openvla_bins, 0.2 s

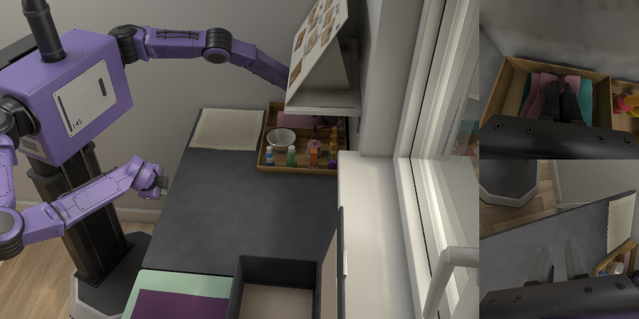R -232 84 1374, 15 24 96, 9 -97 22, 22. L 346 -151 1700, 74 57 35, -16 66 -74, 8. Base. Camera 1829, -7 -75 -66

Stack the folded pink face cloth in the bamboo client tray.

128 128 128 128 128 128 61 128 128 128 128 128 128 18 128 128 128
